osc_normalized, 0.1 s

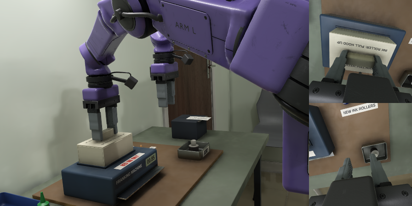R 519 -270 994, 1 0 -100, 0 -100 0, 39. L 590 -44 951, 0 0 -100, 3 -100 0, 55. Base. Camera 77 563 1154, 50 -85 -17, -87 -49 -7

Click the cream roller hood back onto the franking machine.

[0.000, 0.000, 0.000, 0.000, 0.000, 0.000, 0.16, -0.003, 0.001, 0.016, 0.000, 0.000, 0.000, 0.04, 0.000, 0.000, 0.000]
